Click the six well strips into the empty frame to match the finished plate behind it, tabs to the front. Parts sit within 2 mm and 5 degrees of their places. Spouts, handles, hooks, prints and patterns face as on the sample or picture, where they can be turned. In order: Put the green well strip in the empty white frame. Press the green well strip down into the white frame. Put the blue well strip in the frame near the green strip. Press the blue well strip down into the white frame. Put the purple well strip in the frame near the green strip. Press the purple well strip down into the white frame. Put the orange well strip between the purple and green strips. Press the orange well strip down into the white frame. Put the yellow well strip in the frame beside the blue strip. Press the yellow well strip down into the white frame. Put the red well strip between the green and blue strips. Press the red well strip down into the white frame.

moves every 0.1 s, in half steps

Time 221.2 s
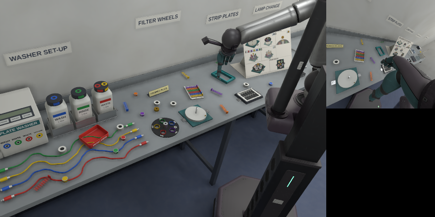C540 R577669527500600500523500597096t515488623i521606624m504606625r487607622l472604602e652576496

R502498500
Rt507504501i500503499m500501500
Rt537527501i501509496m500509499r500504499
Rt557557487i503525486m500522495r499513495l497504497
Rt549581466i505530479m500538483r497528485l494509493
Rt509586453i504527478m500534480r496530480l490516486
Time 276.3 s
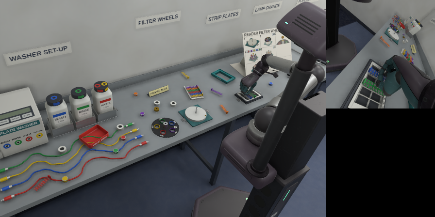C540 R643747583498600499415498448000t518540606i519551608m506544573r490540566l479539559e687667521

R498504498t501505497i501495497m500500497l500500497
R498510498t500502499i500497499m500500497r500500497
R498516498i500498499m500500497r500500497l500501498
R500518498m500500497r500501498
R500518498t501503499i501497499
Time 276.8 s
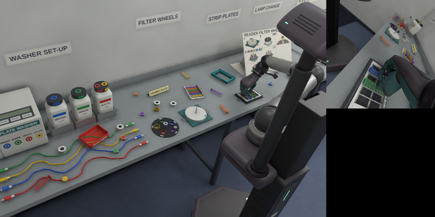C540 R643749583498600499415498448000t517540605i519551606m507544568r490541561l479540555e687668522

R500522498t501506498i501494498r500501498l500501499
Rt501508497i501493497m500500497r500501497l500501498
hold
Rm500500497r499501497l500501498
Rm500501498l500501498
Rm500501498
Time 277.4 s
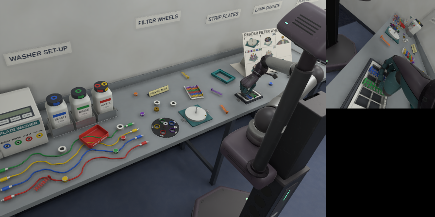C540 R642749583498600499415498448000t518540605i521550605m507545564r490542557l478542552e687669522

Rr500501499l500500499
R502514498t501506498i500495498
R502506498t500498502i499503501m500499504r500498502l501498502
R502498498t500490502i499513503m500500507r500498507l501497504
R500490498t500489502i498516502m500499510r500499505l500499504
R500476498t500487503i498516502r500500503l500499503
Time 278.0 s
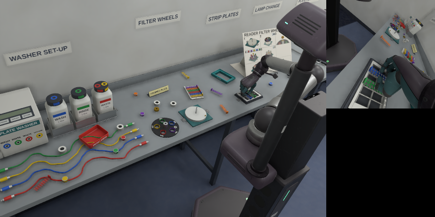C540 R643748583498600499415498448007t518531606i519563607m507544572r490541562l478540556e687668522

R500460498t500492501i498511501r500500502e502484492
R482446499500496500500t500497500i499502500r500500502l501500502e494478496
R452436503500488500500r500500502l501500502e477474513
R412440509500480498500t500501500i500497500r500500502e456478534
R381456514502472498500l500500502
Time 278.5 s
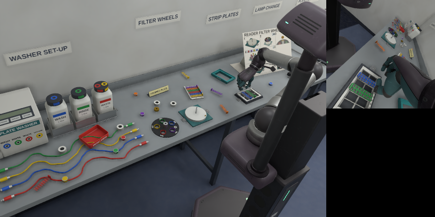C540 R637738584498600499418498443014t518527607i517568607m507543574r490541565l479539558e684664523

R363476517502468498500r500500501
R353490518502466500500
R355500516500466500500
R365506513502468500500
R392514510502474500500
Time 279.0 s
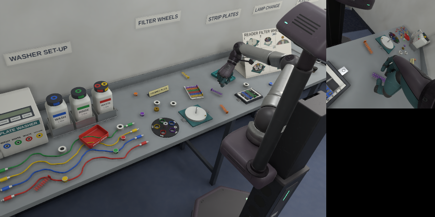C540 R605736588500600499435499424013t518527607i517567608m507543574r490541566l478539560e666665538

R428524506502482500500
R462524502
hold
hold
hold
hold
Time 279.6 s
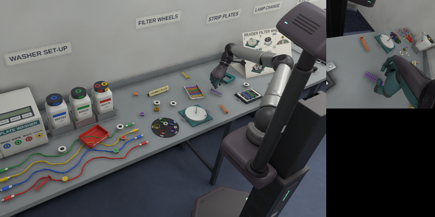C540 R598740589500600500440500420013t518527607i517567608m507543574r490541566l478539560e659668542

R502516500
R502532500
R502548500
R502552500
R502546498
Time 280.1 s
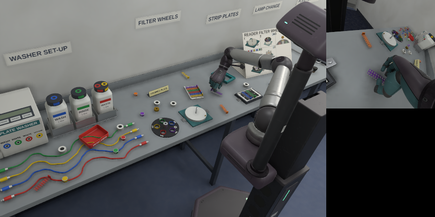C540 R598746589500600500440500420013t518527607i517567608m507543574r490541566l478539560e659671543

R502536498
R500520498e502518504
hold
hold
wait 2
Rt500504500i501495500
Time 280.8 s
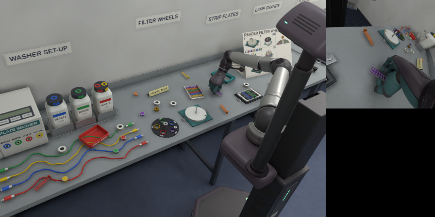C540 R598751589500600500440500420013t518527607i517567608m507543574r490541566l478539560e659675544

hold
Rt500504500i500495500
Ri500495500
Rt500502499i500495500
Rt500501500i500497500
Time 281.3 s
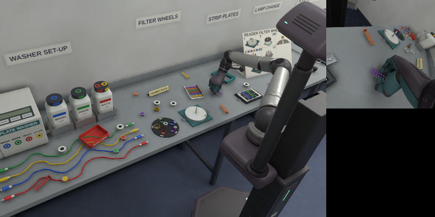C540 R598751589500600500440500420005t518532607i518560608m507543574r490541566l478539560e659674544

Rt500500499i500498499
Rt501503497i501497497m500500497r500500498l501500498
R500490498i501496497r500500497
R500472498t500506498i501494498m500500497l501500497
R502444498500504500500i501493497m500500497r500500497
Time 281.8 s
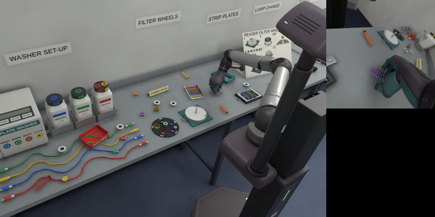C540 R598749590500600500440500420005t518532607i518560608m507544571r490541563l479539557e659674544

R506416498500508500500i501492497m500500497r500500497l501500497
R514406497500526500500t500506497m500500497
R528412499500548500500m500500497r500500497l500500498
R540432500500568500500m500500497l500500498
R550454499500580500500e575452434
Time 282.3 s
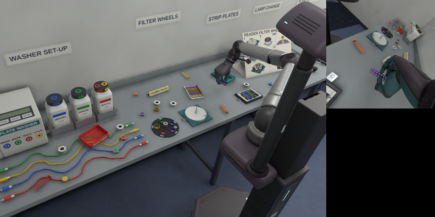C540 R603732590500600500419500441005t518532607i518559609m507544566r490540559l479539553e666662537

R552472501500586500500m500500497r500501498l500501498
R554486501500588500500
R554492501500590502500
R554496499500590502500m500501499r499501499l500501499
R554498499500590502500
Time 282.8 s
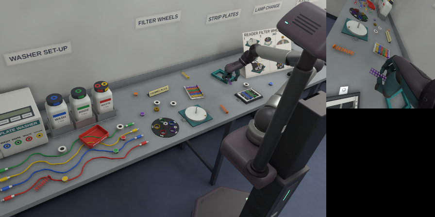C540 R615730590500600500400500501005t518532607i518559609m507544563r490542557l478541551e679652521

R554498499500588500500
R552498499500588500500r500501499l500501500
R554498499502588500500
R554500499502590500500
R554498501502590500500
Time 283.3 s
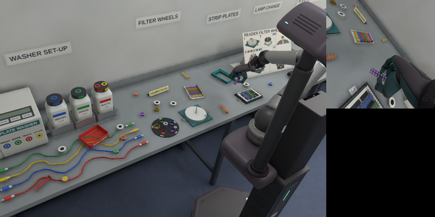C540 R626730591499600500421500562005t518532607i518559609m507545563r490543556l478542551e679637506

R552498501500588500500
R552498501500588498500
R552500501500588498500
R552498501500590498500
R552498501502586500500
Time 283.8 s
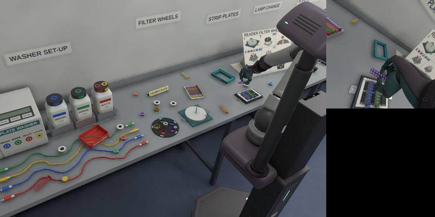C540 R637731591500600499474501597005t518532607i518559609m507545563r490543556l478542551e660621501

R548496501502580498500
R546496502502576498500e363470515
R542494502502572498500
R542496502500570498500
R544498500500572498500e367506527
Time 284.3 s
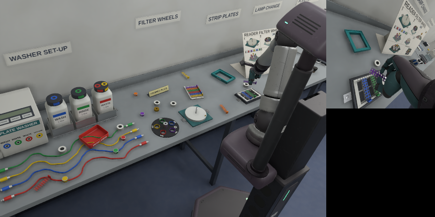C540 R646730592499600500528500596005t518532607i518559609m507545563r490543556l478542551e632615504

R548502501500578498500
R550508501500584498500
R552516503500586498500
R546530504500580496500
R538554502498564496500
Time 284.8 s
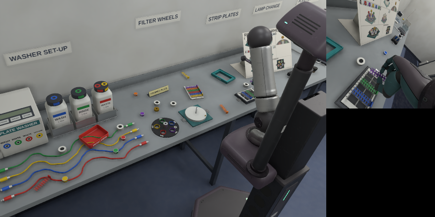C540 R657734592499600501577500564005t518532607i518559609m507545563r490543556l478542551e607622513

R526566501498544496500
R516566499
R508548498
R502528498500502500500
hold
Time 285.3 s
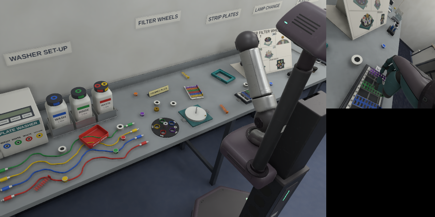C540 R659744592500600500585500552005t518532607i518559609m507545563r490543556l478542551e599632523

hold
R500500498
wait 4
R502500498
hold
hold
R500502498502500504500
R500506498504500506500
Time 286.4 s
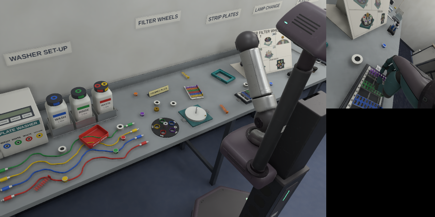C540 R659745592499600500585501553005t518532607i518559609m507545563r490543556l478542551e599632523

R502508498504500506500
R502510498
R502512498
R500514498
R500512498
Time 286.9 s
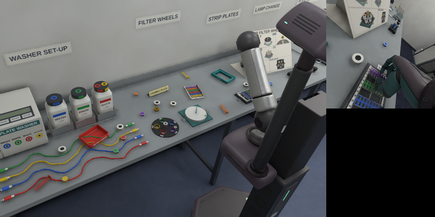C540 R659747592497600502585501553005t518532607i518559609m507545563r490543556l478542551e601633524

R500510498
hold
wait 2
Rt500504498i501494497
Rt500501499i501498499
Rt500499500i500501500
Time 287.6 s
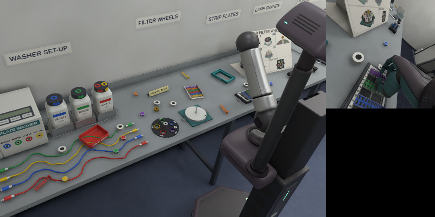C540 R659749592497600502585501553005t518532607i518559609m507545563r490543556l478542551e601634525

Rt500496501i499503500
Ri499503500
Rt500500499i500504500m500499503r500499502l500499502
Ri500502500m500499507r500499504
R500494500500500496500m500499508l501498505
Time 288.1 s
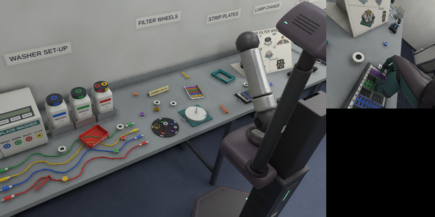C540 R659749592497600502585501553009t518530607i518564609m507544566r490542558l478541553e601634525

R500488502500500492500i500500499m500500506r500499506l501499504
R498488502499500490500m500500504r500499505l500500503
Rm500500503r500499505l500500503
Rr500500502
R502498500500500500500r500500501
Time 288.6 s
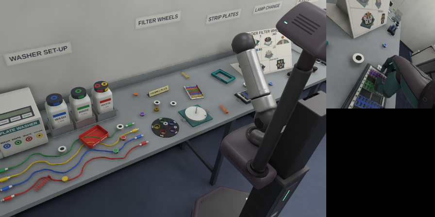C540 R659747593502600501585498553008t518530606i518564608m507543574r490540565l478540558e596635525

Rr500500501
Rl501500501
hold
Rt499505500i500495500l501499501
hold
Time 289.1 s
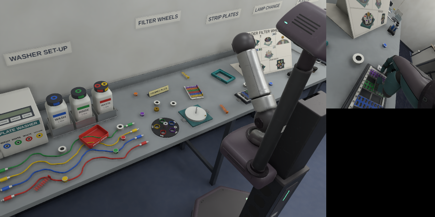C540 R659747593502600501585498553004t517533606i518561608m507543574r490540566l479539560e597635525

Ri501495500
Rt500502500i500495500
Ri500495500
Rt500497500i500495500
Rt500496500i500495500
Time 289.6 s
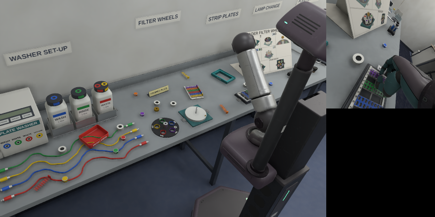C540 R659747593502600501585498553000t517534606i519554608m507543574r490540566l479539560e597635525

Rt500501499i500498499r500500499l500500499
Rt500504500i500498500l500501500
Rl500501500
Rt500504500l500500501
Rt500504500
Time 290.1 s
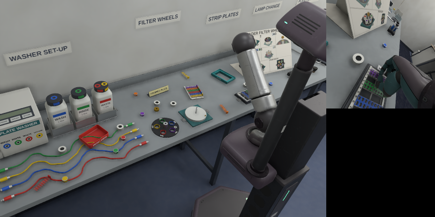C540 R659747593502600501585498553000t517537606i519552608m507543574r490540566l479540560e597635525

Rt500504500
Rt500505500
R502504498t501502499i501497498l500500499
R502510498m500500498r500500498l500500497
R500514498t501501498m500500497r500500497l501500497
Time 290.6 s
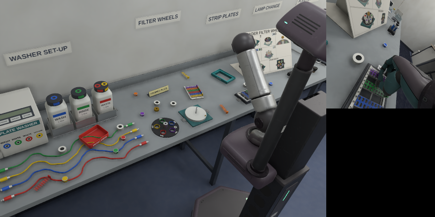C540 R659748593502600501585498553000t518540606i520551608m507543573r490540564l478539558e597636525

R500516498m500500497r500500497
R500518498t500503498i500496498m500500497r500501498l500501498
R500522498t501506497i501494497m500500497r500501498
R500524498t501508497i501493497m500500497r500500497l500500498
Rm500500497r500500497l501501498
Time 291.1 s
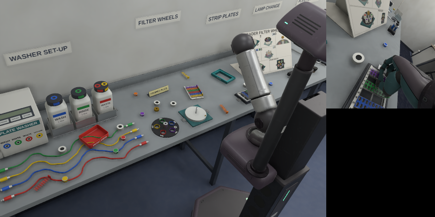C540 R659749593502600502585497552000t518540604i521550606m507543568r490541560l478540555e596637526

Rm500500497l501501498
Rm500500497r500501497l500501498
hold
Rm500501498l500500498
R498520498t501507498
R498512498t501503499i499498499m500500502r500500501l500500501
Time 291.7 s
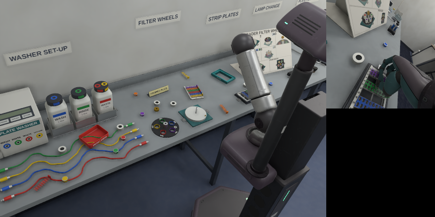C540 R659749593501600503585497552000t518540604i521550605m507544564r490541557l478541552e597637526

R498504498t500494502i498508502m500500506r500499502l501499504
R500496498t500489503i497515503m499501508r500499506l501497505
R502486496t500487503i497517503m499500506l500499506
R502472496t500489502i497515502m500499505
R500458496t500493501i498505500m500499503r500500502l500500502
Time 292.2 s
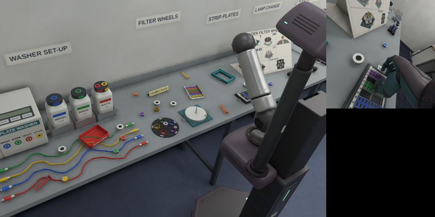C540 R659747593502600501585498553014t517527607i517569608m506543573r490540563l478539559e597635525

R489434491500502500500t500498500i500499500r500500502
R477420479t500501500r500500502
R448422459500506500500r500500502
R420438436498508500500e453454406
R398458419498510500500
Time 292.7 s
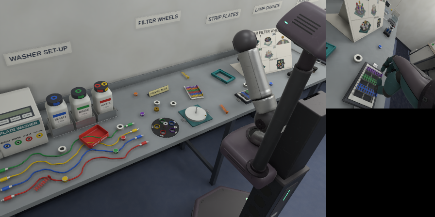C540 R650732586502600501587498550012t517527607i518567608m506543574r490540566l479539559e593626512

R389474412498512502500
R387486410500512502500
R385494410500512502500
R385500410498512500500
R385504410498512500500
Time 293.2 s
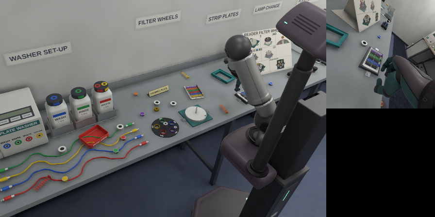C540 R625730567501600501591499542012t517527607i518567608m506543574r490540566l479539559e580622490

R387510410498512502500
R391516414498512502500
R406528425498510502500
R425540440498508500500
R454546462
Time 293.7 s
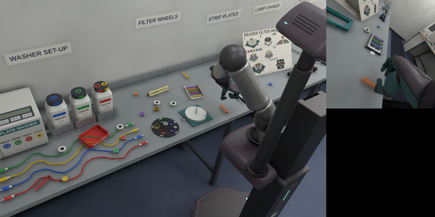C540 R605735551501600500594499535012t517527607i518567608m506543574r490540566l479539559e572624473

R479544481
R496530494
hold
R502504500500500502500
hold
hold
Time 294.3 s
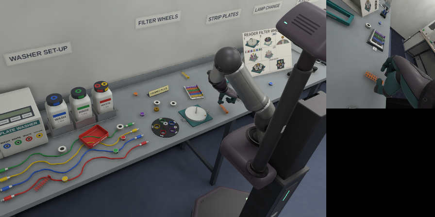C540 R603740550500600500594500535012t517527607i518567608m506543574r490540566l479539559e568628474

hold
hold
hold
R504498500
hold
R504500502
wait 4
R504514498
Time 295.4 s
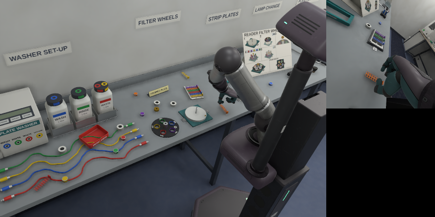C540 R603740550500600500594500535012t517527607i518567608m506543574r490540566l479539559e568628474

R504530498
R504546498
R504552500
R504546500e479526527
R504536500
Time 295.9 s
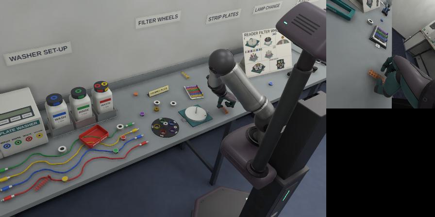C540 R603749550500600500594500535012t517527607i518567608m506543574r490540566l479539559e563633479

R502522498
hold
R502502498
hold
hold
Rt500504500i500495500
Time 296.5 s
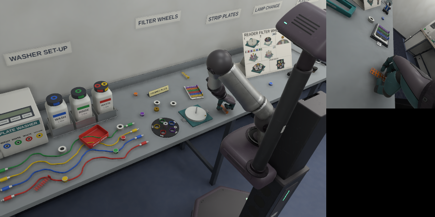C540 R603751550500600500594500535012t517527607i518566608m506543574r490540566l479539559e562634480

hold
Ri500495500
Rt500502500i501494500
Rt500502500
Rt500502500i501494500
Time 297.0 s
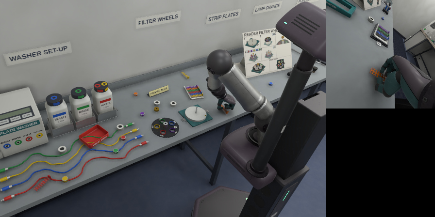C540 R603751550500600500594500535005t517531607i518559609m506543574r490540566l479539559e562634480

R502500500t500500498i500498498
Rt501503497i501496496m500500498r500500498l500501498
Rt501506497i501495496m500500497r500500497l501500497
Rm500500497l501501497
R504490500m500500497r500500497l501501498
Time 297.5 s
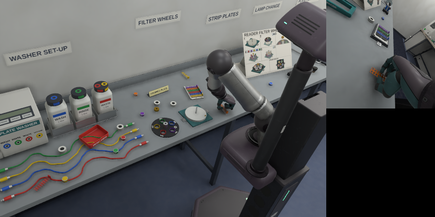C540 R603751550500600500594500535004t518532607i518560608m506543571r491540563l479540556e562634480

R504476500m500500497r500500497l500500498
R506450502m500500497l500500498
R510420505m500500497r499500497l500500498
R529408520500498500500
R558412543500494500500m500500497r500501497l500501498
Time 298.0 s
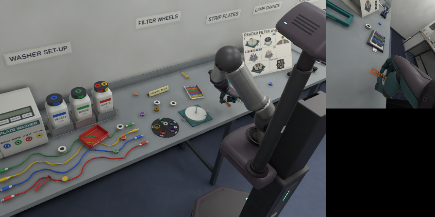C540 R606738552500600500594500535004t518532607i518560608m506543567r490540559l479540553e569627476

R588432565500490500500
R606452580500488500500m500500497r500501498l500501498
R617472586500488500500
R619486590502488500500
R621496590502488500500m500502499r500501499
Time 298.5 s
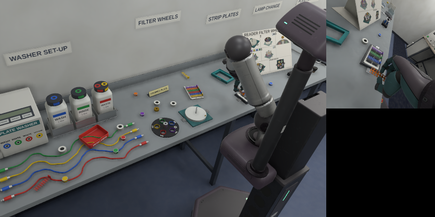C540 R628730569500600500590500543005t518532607i518560608m506544563r490541557l478541551e579622488

R621502590502486500500
R619510588502486500500
R619520588502486500500
R604538577502488500500
R577560558
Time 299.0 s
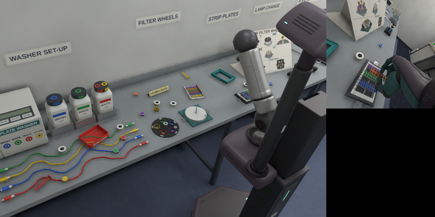C540 R651734587500600500586500551005t518532607i518560608m506545563r490542556l478541551e593625510

R548570534
R521564515500498500500
R508544506
R502524500
hold
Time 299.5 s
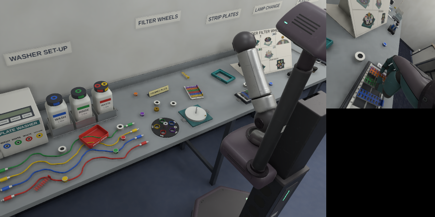C540 R656745590500600500585500552005t518532607i518560608m506545563r490542556l478541551e596632521

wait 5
R500498498
hold
hold
R498500494500496506500
R498502494499494512500
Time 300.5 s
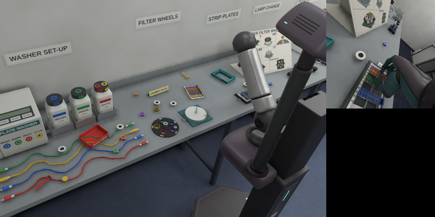C540 R655745590498600500585502553005t518532607i518560608m506545563r490542556l478541551e596632521

R498502494499494512500
R500504496t499505496r499501499l500501500
R500506498
R500508498
R502510498
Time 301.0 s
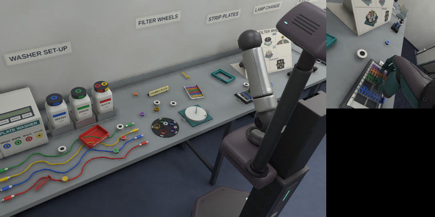C540 R655746589494600499583505555005t517532606i518560608m506545563r490543556l478542551e601630521

R502512498
hold
R500506500
R500502500
hold
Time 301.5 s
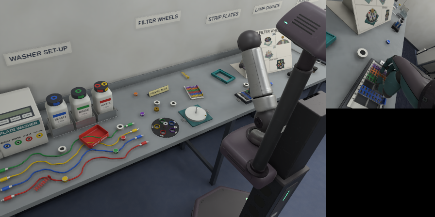C540 R655748589494600499583506555005t517533606i518560608m506545563r490543556l478542551e601631522

hold
Rt500503499i501495498
Rt500501499i500498499
Rt500499500i500501500
Rt500497500i500503500
hold
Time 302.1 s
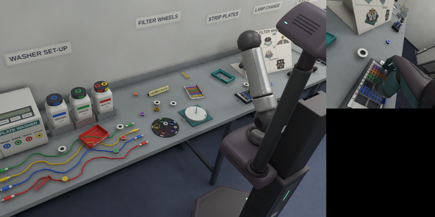C540 R655748589494600499583505555008t517531606i518562608m506545563r490543556l478542551e601631522

Rt500499500
Rt500501500
R502496500502504492500
R502492502505506486500
R500492504505506486500m500499503r500499502l500499502
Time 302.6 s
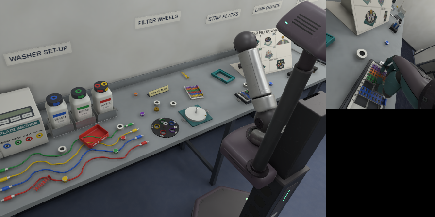C540 R655748590499600500585501553008t518531606i518563608m506545563r490543556l478542551e597633522

Rm500498507r500499503
Rm500498507r500498507l501498505
Rm500499507r500500505l501497504
Rm500500505r500500503l501499505
Rr500500502l501499504
